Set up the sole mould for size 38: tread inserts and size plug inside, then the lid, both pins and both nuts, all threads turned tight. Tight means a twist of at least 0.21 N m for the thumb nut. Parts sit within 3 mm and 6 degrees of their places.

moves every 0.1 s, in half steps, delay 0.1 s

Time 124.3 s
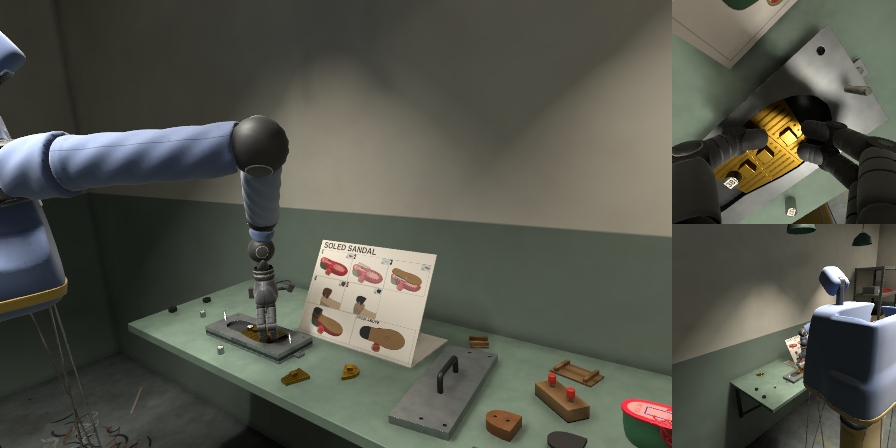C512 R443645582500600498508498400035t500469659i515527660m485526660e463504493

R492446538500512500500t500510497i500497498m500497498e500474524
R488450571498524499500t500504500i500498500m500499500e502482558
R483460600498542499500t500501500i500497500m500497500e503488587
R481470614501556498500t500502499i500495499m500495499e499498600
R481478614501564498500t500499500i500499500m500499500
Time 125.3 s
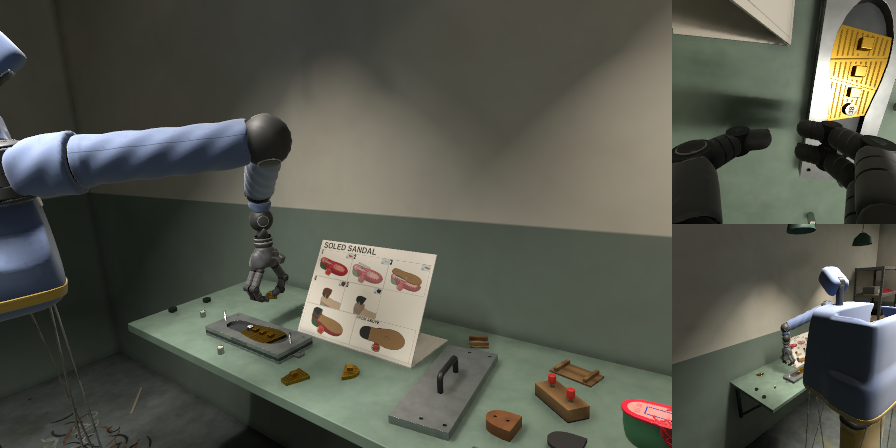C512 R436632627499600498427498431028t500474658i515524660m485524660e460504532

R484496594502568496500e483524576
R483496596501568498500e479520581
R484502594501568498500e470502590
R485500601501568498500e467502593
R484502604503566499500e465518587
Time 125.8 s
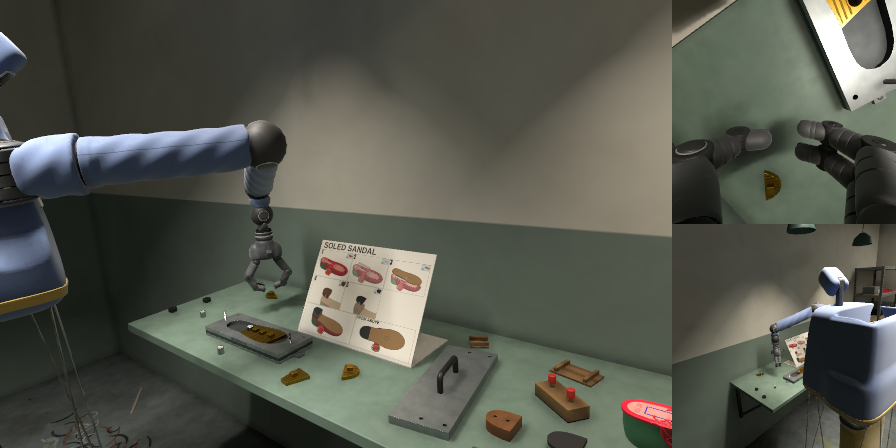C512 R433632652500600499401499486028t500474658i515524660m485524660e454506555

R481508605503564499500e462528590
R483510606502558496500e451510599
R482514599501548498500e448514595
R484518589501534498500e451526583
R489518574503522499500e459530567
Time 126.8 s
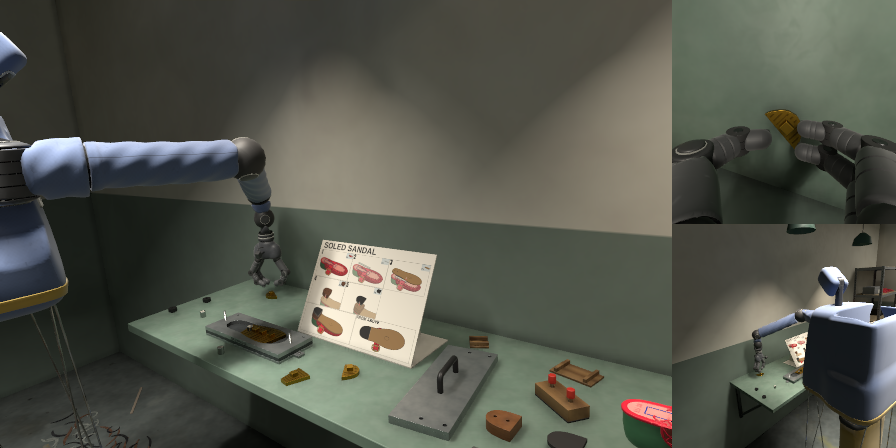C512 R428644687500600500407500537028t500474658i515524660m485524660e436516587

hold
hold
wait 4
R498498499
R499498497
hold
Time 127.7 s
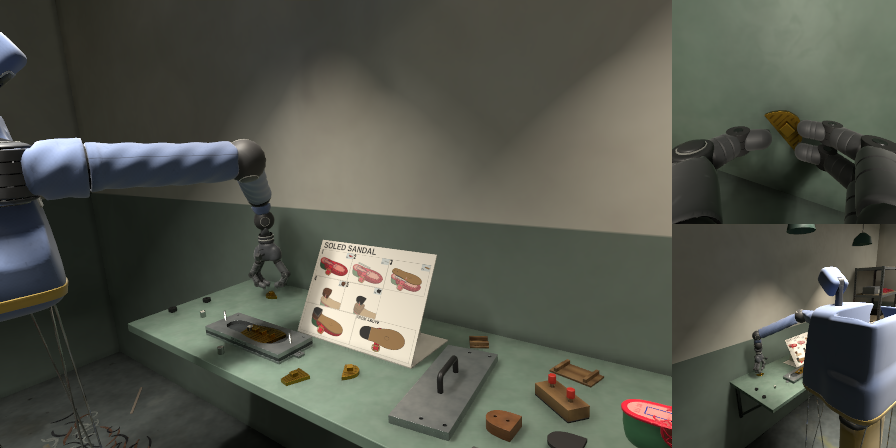C512 R428644687500600500407500536028t500474658i515524660m485524660e436517587

hold
hold
R497506501
R497516501
R497524501
R497526501
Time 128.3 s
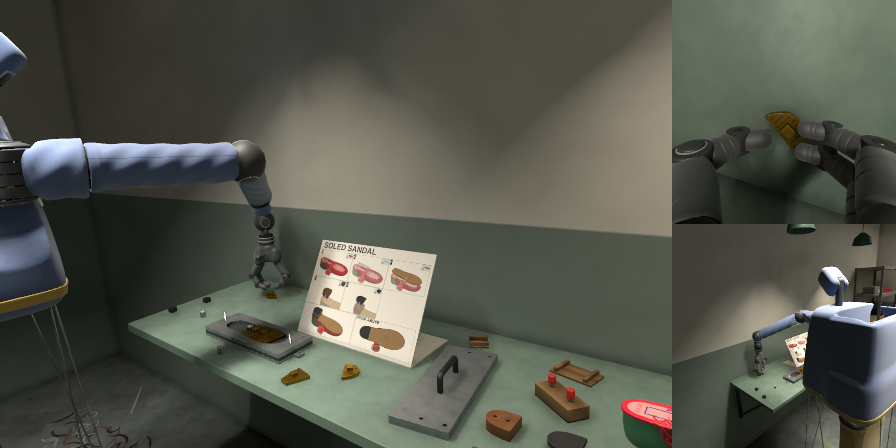C512 R428647687500600500407500537028t500474658i515524660m485524660e435519587

R497520501
R497514501
hold
R496500498
hold
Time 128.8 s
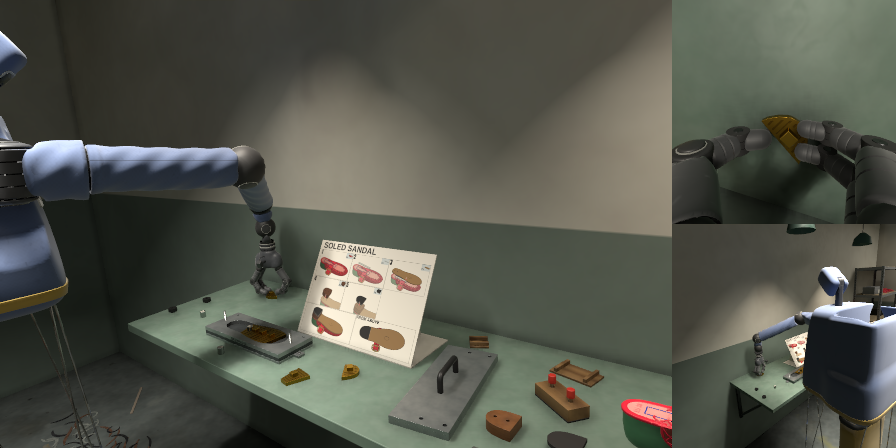C512 R428651687500600500407500537028t500474658i515524660m485524660e435521588

hold
Rt500505500i500496500m500496500
Rt500506500i500495500
Rm500495500
Rt500503500i500495500m500496500
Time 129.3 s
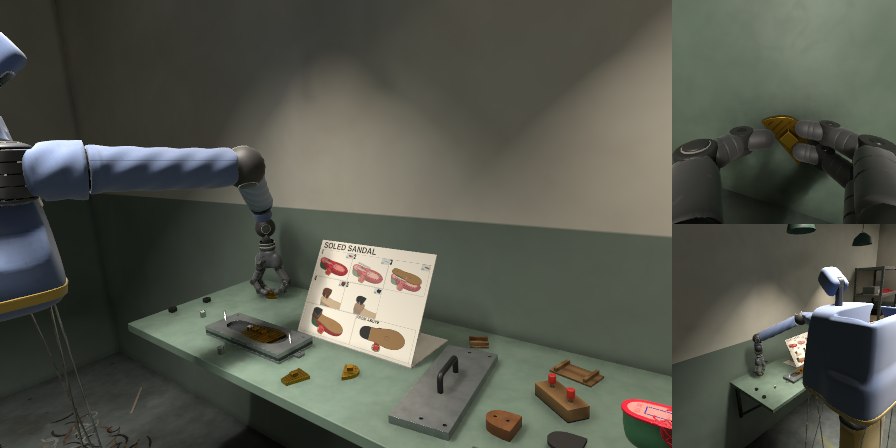C512 R428651687500600500407500537019t500479658i515520660m485520660e435521588

Rt500502500i500495500m500496500
Rt500502500m500496500
Rt500503500i500496500m500496500
Rt500504500i500496500m500501500
Rt500499500i500496500
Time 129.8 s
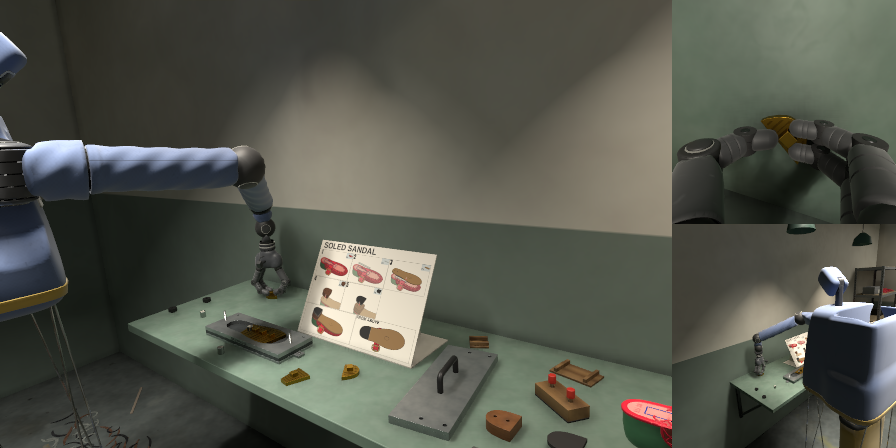C512 R428651687500600500407500537011t500482659i515514660m485517660e435521588

Rt500499500i500501500m500500501
Rt500505497i500496498m500494498
Rt500512494i500492496m500490496
Rt500512493i500491495m500490495
R497490501t500512494i500491496
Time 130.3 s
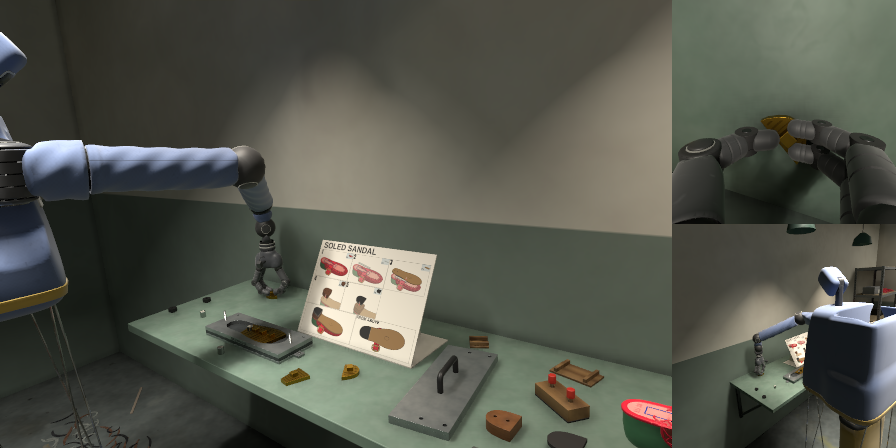C512 R428651687500600500407500537009t500484658i515513659m485516660e435521588

R497482501t500513493i500489495m500488495
R498474499i500489494m500488494
R496468498i500488493m500487493
R496466500
R497470501t500514492i500486492m500485492
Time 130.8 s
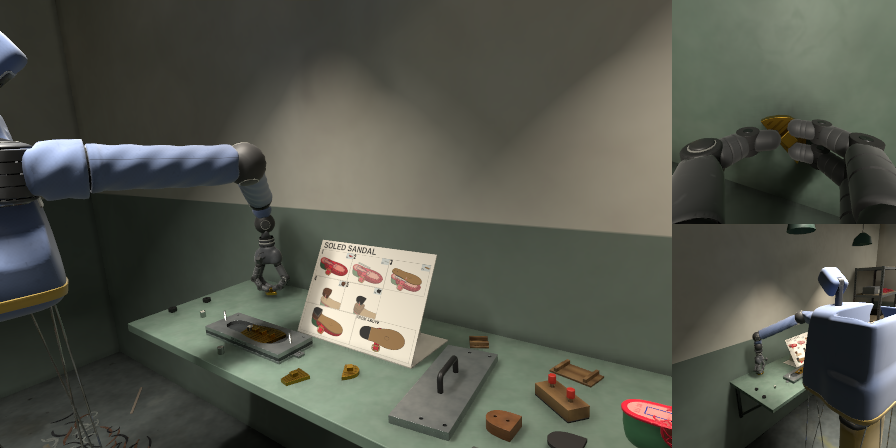C512 R428646687500600500407500536008t500485658i515513660m485516661e436518587

Rt500515491i500486491m500485491
R498492499
hold
hold
R501478487500496500500
R504458471500492500500e518468475
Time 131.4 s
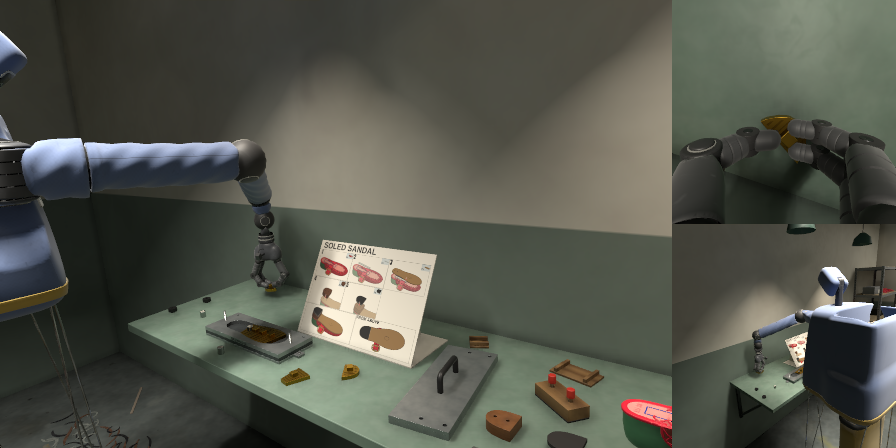C512 R428644687500600500407500536008t500485658i515513660m485516661e436516586

R510448443500480500500
R513454418498468499500
R517464400497456501500
R517470398497450501500
R517476400497446503500e535458428
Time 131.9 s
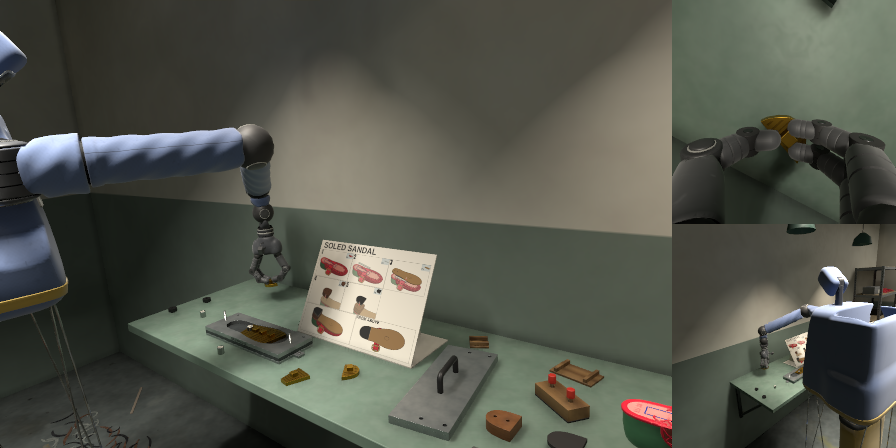C512 R432633668501600500401501511008t500485658i515513660m485516661e448504568

R516480406497444503500
R514484412497444503500
R515486414497446501500
R514490416497446501500t500514492m500484490
R513490418497446503500
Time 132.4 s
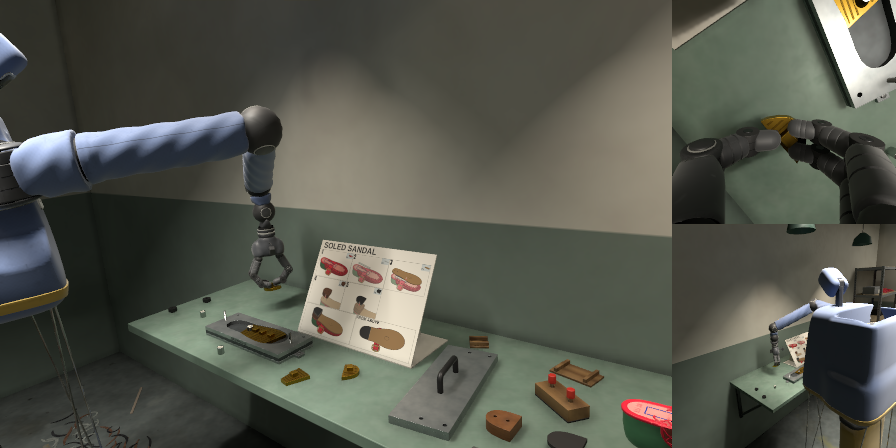C512 R436630645501600498407500463008t500485658i515513660m485516661e455495549

R513490418497446503500e515476447
R513494418497446503500e514474445
R514494421497446503500e512474444
R514496416497446503500e511484441
R514494414497446503500e511484437
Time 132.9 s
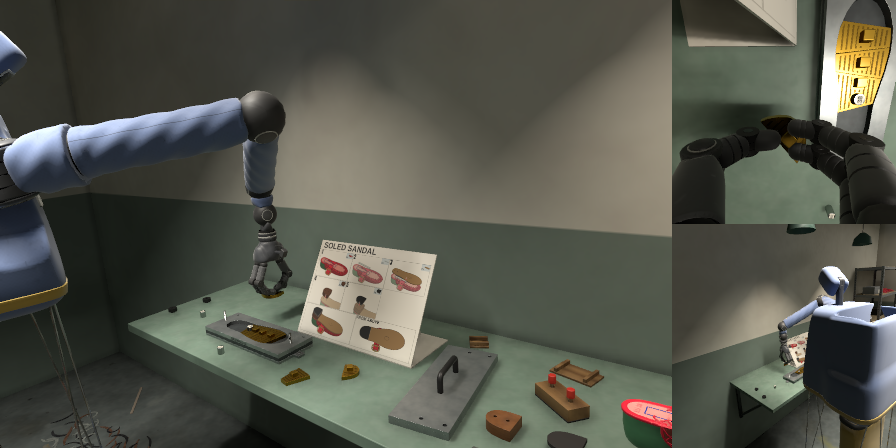C512 R441629623500600496436497423008t500485658i515513660m485516661e459487533

R513496412497446503500
R516500406498446504500e515514413
R518502403498446504500e515522404
R518508396497450503500e514532397
R516510396497454503500e508536399
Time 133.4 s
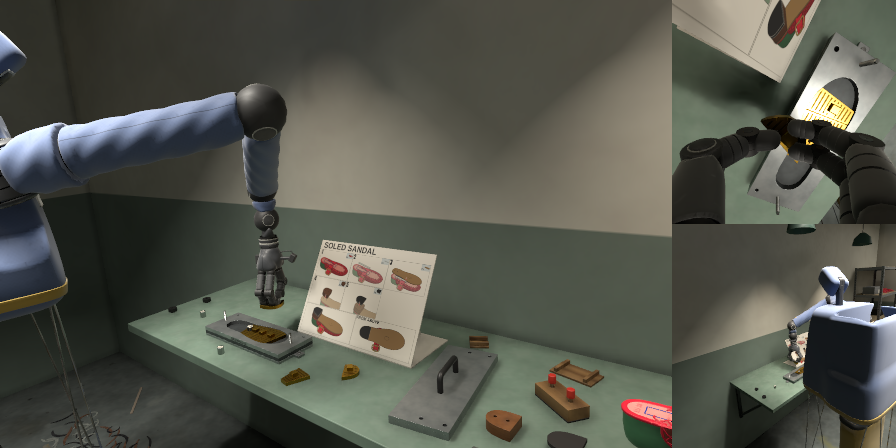C512 R445630599500600495480495402008t500485658i515513660m485516661e462489510

R515512404497464503500
R514518416499476502500e500534417
R508524438499488502500e501548426
R505530454e500546452
R502530477498500499500e501532478
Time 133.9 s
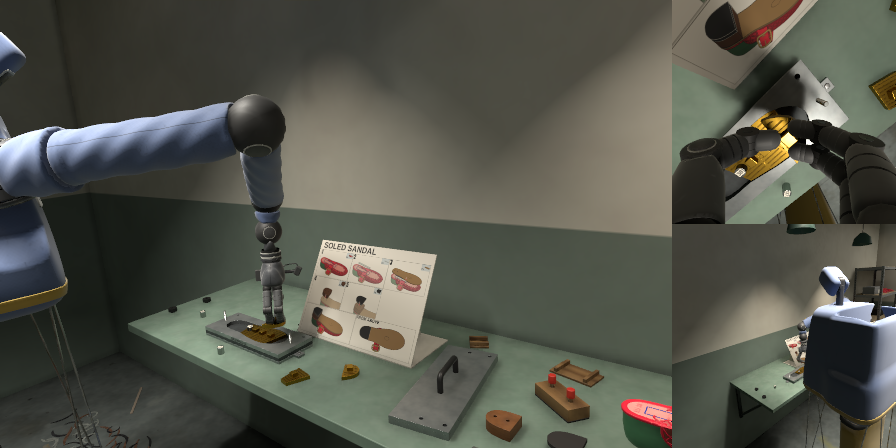C512 R449636578500600494504494400008t500485658i515513660m485516661e463498489

R501524494e502520496
R497514501e501512507
Rt500513493i500485490m500484489
hold
R496496498
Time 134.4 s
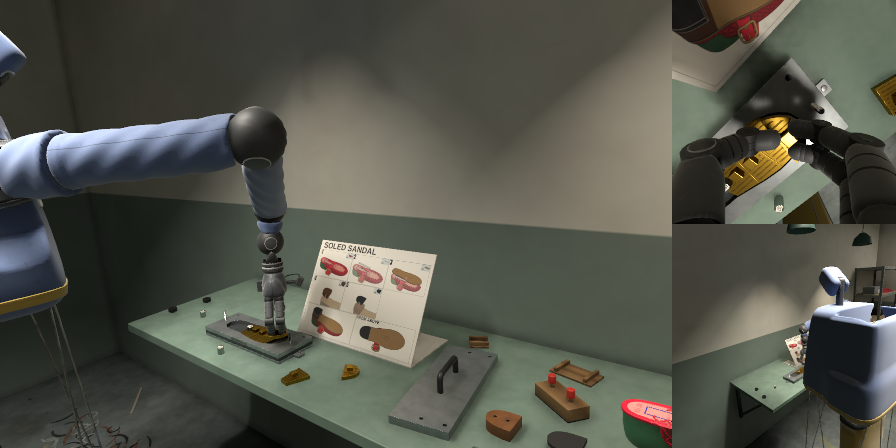C512 R450641576500600493503493400008t500485658i515513660m485516660e463500489

hold
hold
hold
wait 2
R497494501
hold
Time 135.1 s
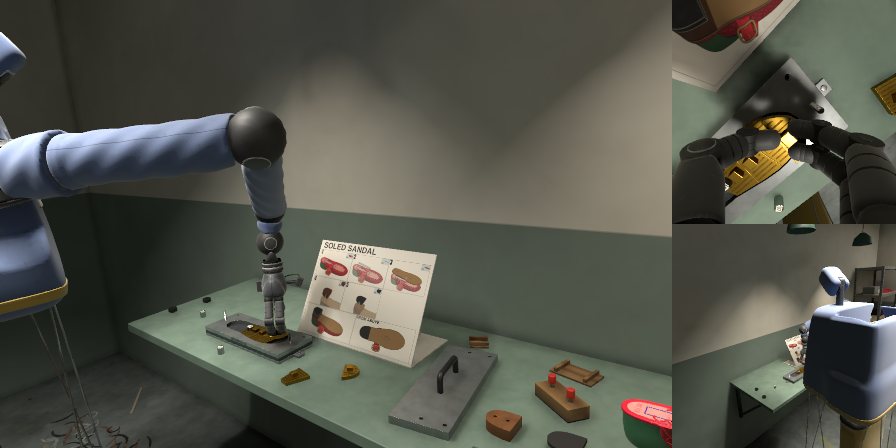C512 R450641576500600493503493400008t500484658i515513660m485516660e463500489

hold
hold
R497496501504500502500
R497498501506500505500
R496500498508500506500
R496500498508500506500
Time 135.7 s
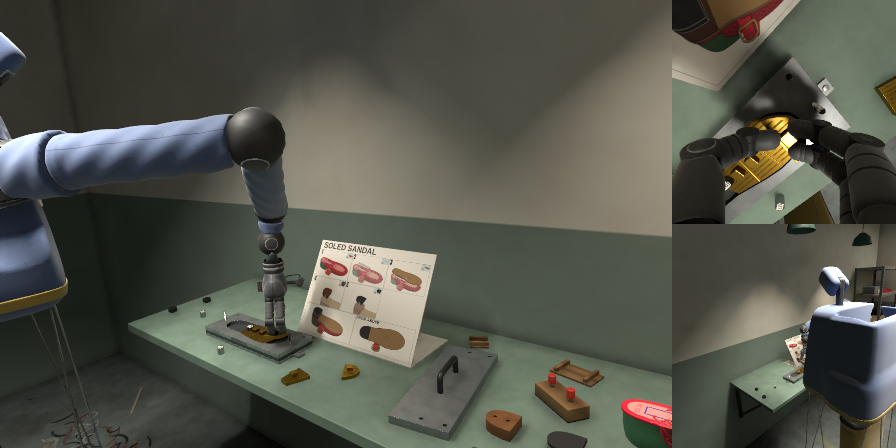C512 R450641576497600496503496400008t500484658i515513660m485516660e462501485

R498498499507498508500
R498498499506498507500
R497502501506500505500
R497504501505502504500
R498504499503500503500
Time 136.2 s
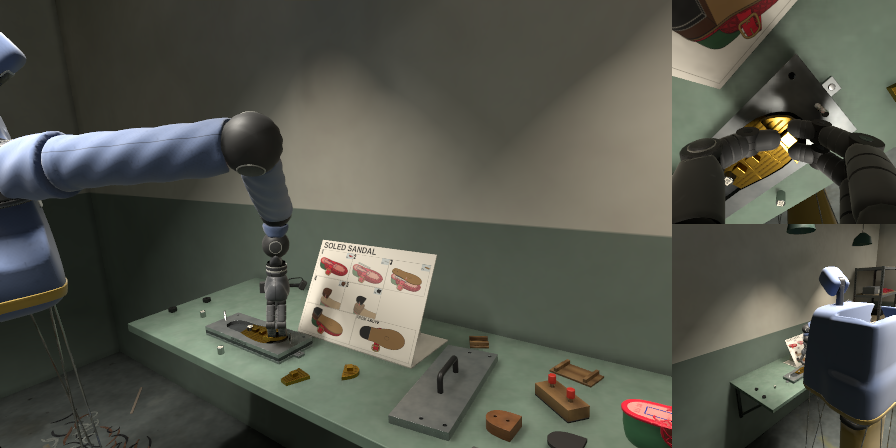C512 R450642576492600502504502400008t500484658i515513660m485516660e462503480

R498502499t500513494m500483488
R499502497
R501500498
R501498498
R501496498
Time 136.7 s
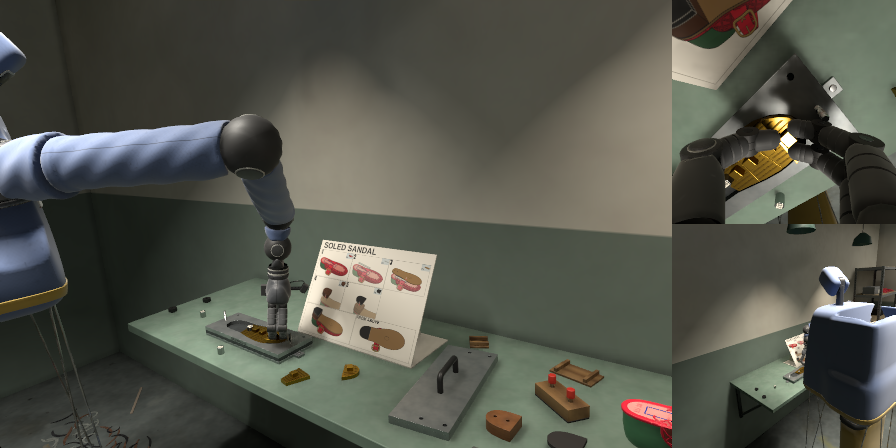C512 R450644575491600502504503400008t500484658i515513660m485516660e462504479

R498498499499500497500
R498500499496500494500
R497504501494500493500
R497506503493500492500
R497506503491500491500
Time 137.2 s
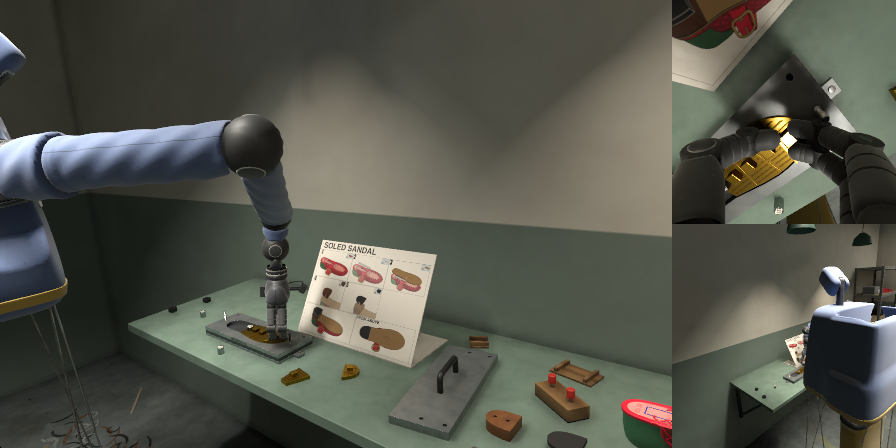C512 R450645575495600499504499400008t500484658i515513660m485516660e462504483

R497504503492500490500
R497502503493500490500
R497502503494500493500
hold
hold
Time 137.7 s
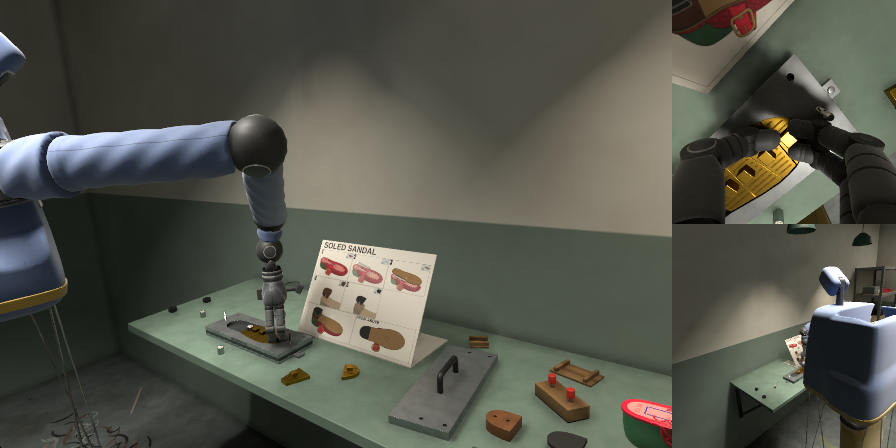C512 R450647576502600494504494400008t500484658i515513660m485516660e463504490

hold
Rt500510496i500488492m500487492
R497494501t500503499i500496498m500495498
Rt500499500i500501500m500501500
Rt500498500i500502500m500502500
Rt500496500i500504500m500504500
Rt500496500i500504500m500504500
Rt500492500i500511500m500509500
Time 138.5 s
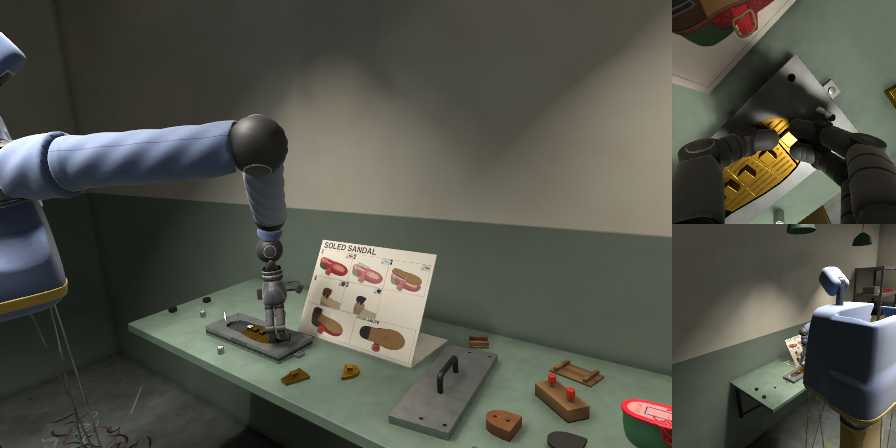C512 R450646576502600494504494400014t500481659i515516660m485519661e463504490

Ri500508500m500505500
R496498498m500503499
hold
hold
hold
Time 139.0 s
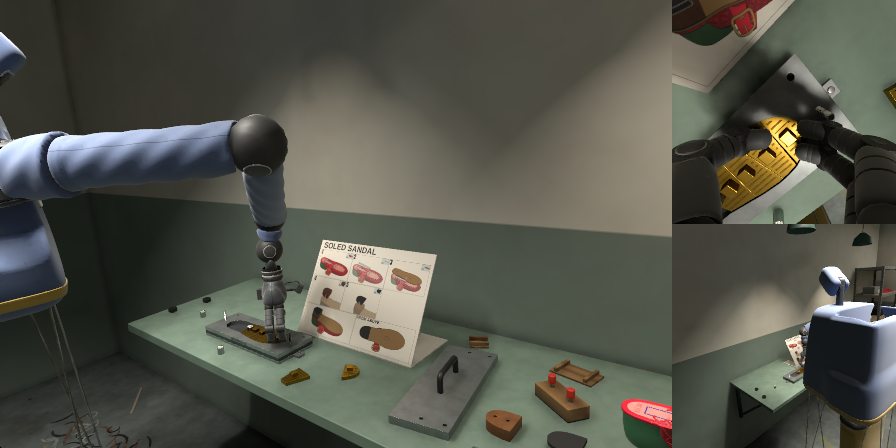C512 R450646576502600494504494400028t500474658i515524661m485524660e463504490

hold
R496476498
R495456496498502499500e499474488
R487444475500504500500
R479446449501506498500
R487454417503510499500
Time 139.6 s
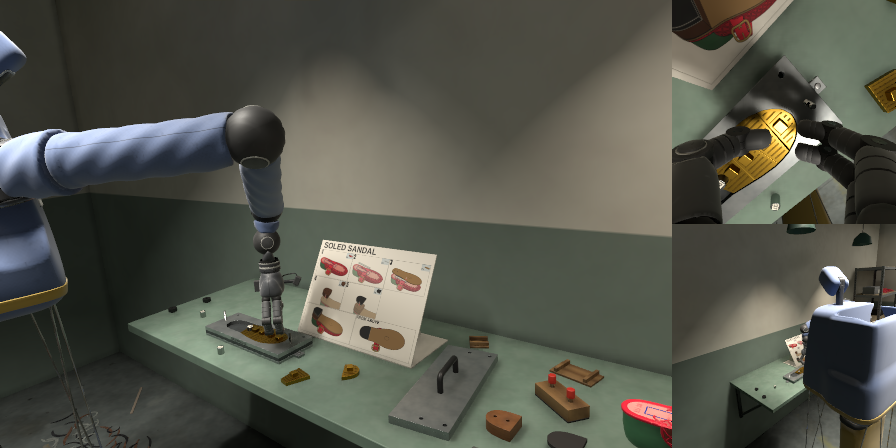C512 R448637570502600494501494400028t500474658i515524661m485524660e462499482

R504464399504514502500
R525480391505518502500e463502358
R540492393505518502500
R547502405504516502500
R548510418502514501500
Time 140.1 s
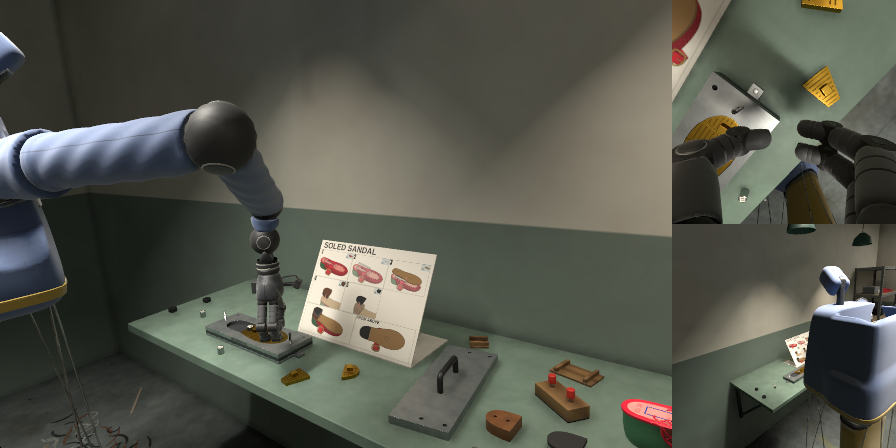C512 R455633544500600499487499401028t500474658i515524661m485524660e452500448

R543518434502510501500e467532423
R536524444502508501500e472536441
R524532456
R514536473501502498500
R504532486
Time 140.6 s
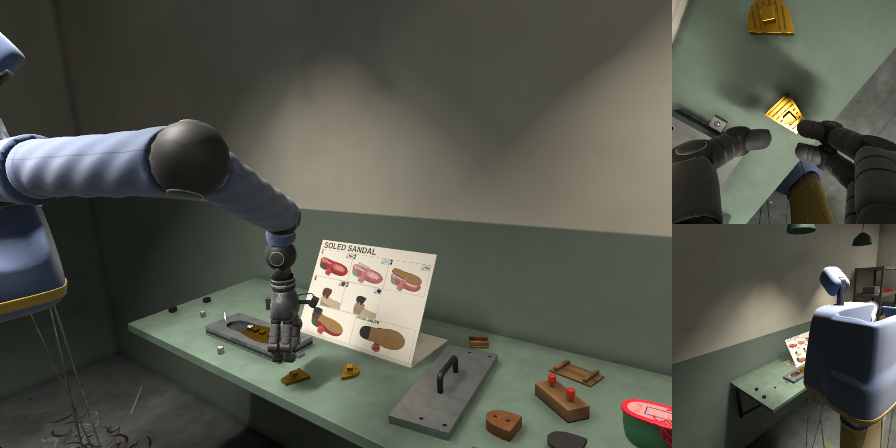C512 R464640531499600500481500402028t500474658i515524661m485524660e446507435

R500526496
R497512501
hold
hold
hold
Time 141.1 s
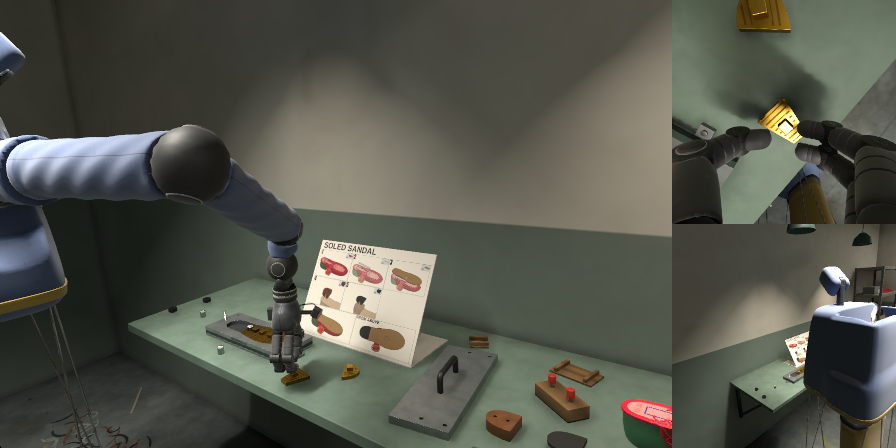C512 R464644530500600500481500402028t500474658i515524661m485524660e447508436

hold
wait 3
R499496502
hold
hold
R496498500
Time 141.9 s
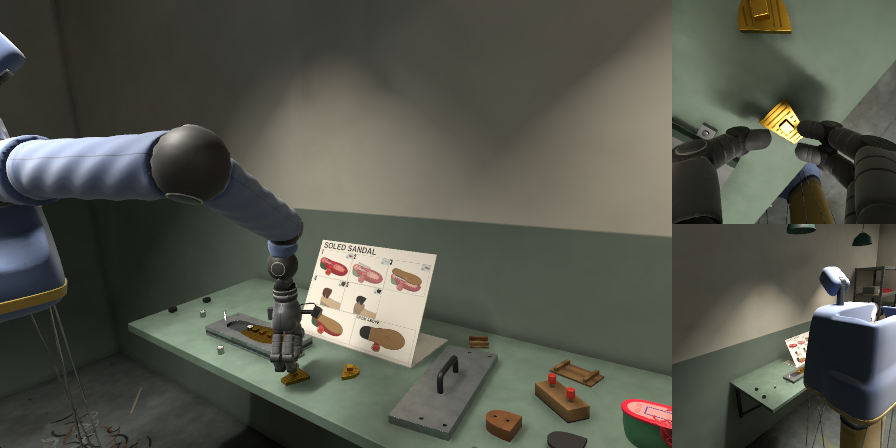C512 R465644530500600500481500402028t500474658i515524661m485524660e447508436

hold
R499506502
R502516505
R500524504498500499500
R499524502
R499520502e501520503
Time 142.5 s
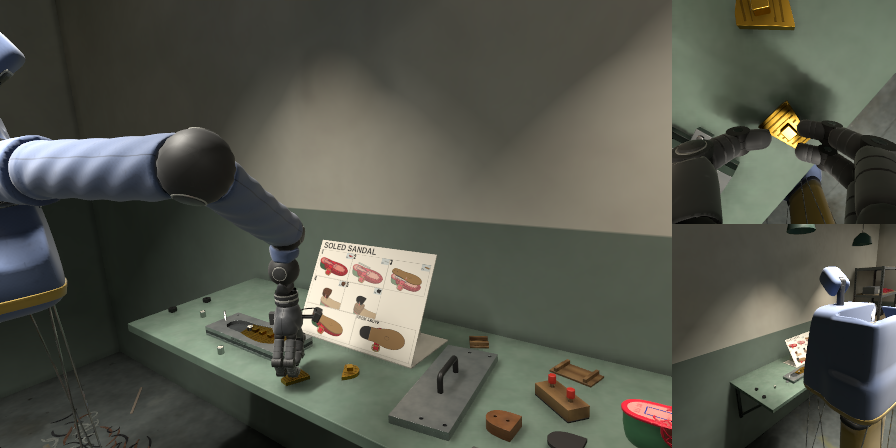C512 R465649531500600500481499402028t500474658i515524661m485524660e448510439

R497514501e498520495
R496506498e497518497
Re499504497
hold
Ri500501500
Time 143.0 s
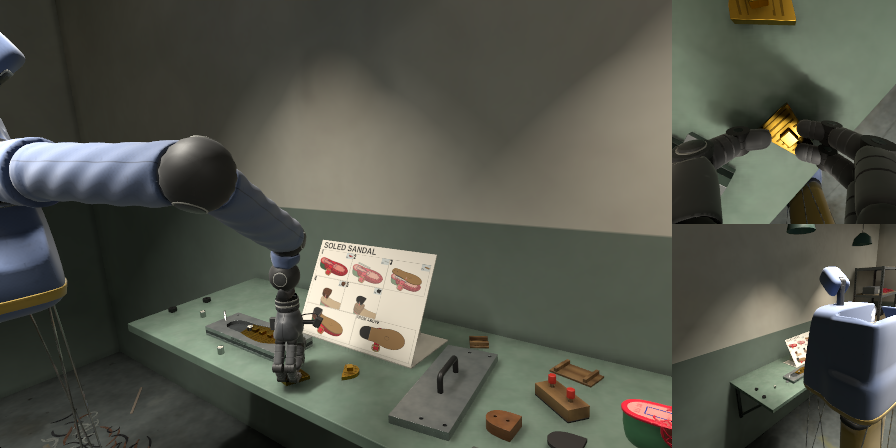C512 R465651531500600500481500402028t500474658i515524660m485524660e448512438

Rt500505500i500496500m500496500
Ri500495500m500495500
hold
Rt500503500i500495500m500495500
Ri500495500m500495500
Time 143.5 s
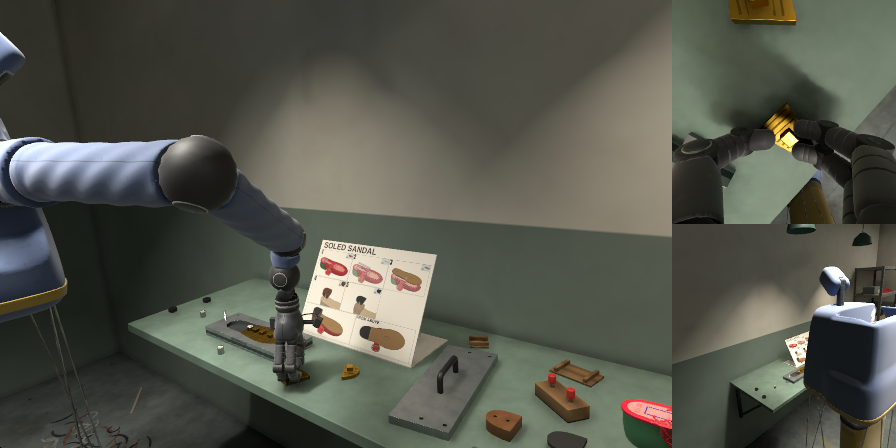C512 R465651531500600500481500402018t500479658i515519660m485519660e448512438

Rt500502500
Rt500503500i500495500m500495500
Rt500503500i500500501m500501500
Rt500504500i500501500
Rt500502499i500498499m500498499
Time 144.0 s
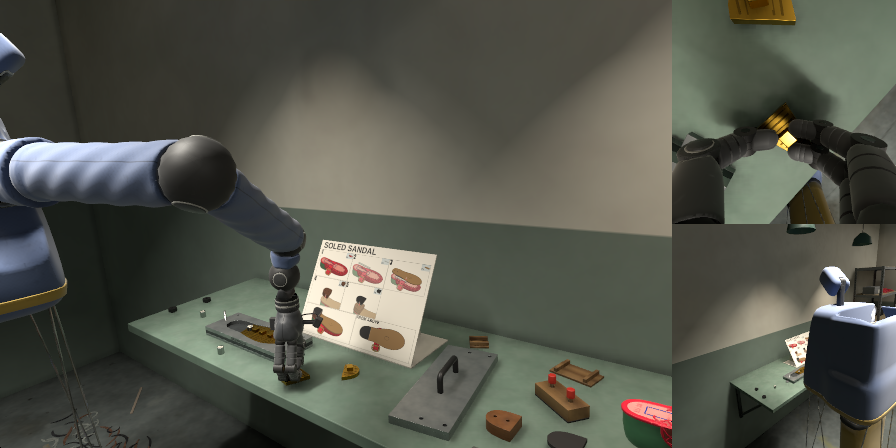C512 R465651531500600500481500402011t500482658i515515660m485517660e448512438

Rt500507495i500492496m500491496
Rt500513492i500486493m500486493
Rt500514491i500486493m500486493
R497490501t500515491i500485492m500486493
R497482501
